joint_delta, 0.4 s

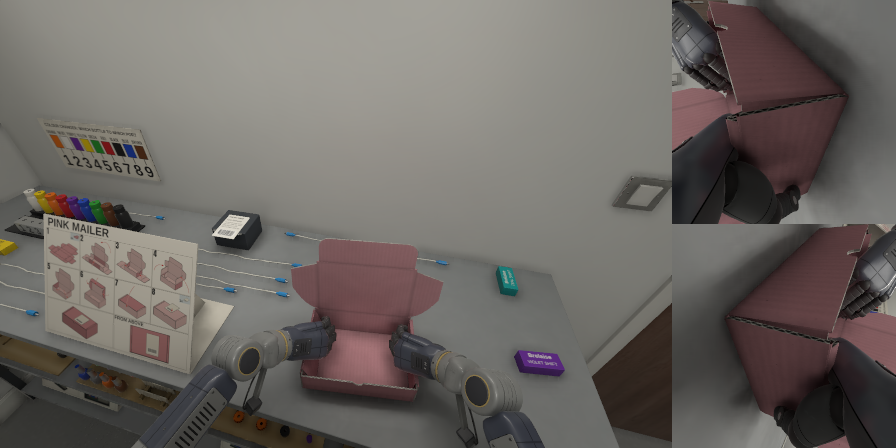R joints 81 14 -94 96 42 -45 -106, 514 -111 883, 78 -9 -61, 3 99 -11, 3, tips 10 39 122, 21 57 123, 5 57 123, -12 57 122, -28 59 109. L joints 78 23 -98 95 49 -40 -98, 513 115 880, 76 7 -64, -3 100 7, 20, tips 15 -32 122, 20 -70 125, 4 -65 125, -12 -64 121, -28 -66 109. Torso joints 660. Base. Head 7 38. Camera 116 10 1534, 78 10 -61, 13 -99 0

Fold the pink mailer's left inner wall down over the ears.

R487502510492499497501497t509534481i499481490m500492496r500500500l500500500 L507495487494475511496480t502488497i500510498m501508498r500503500l501504500 B500500500
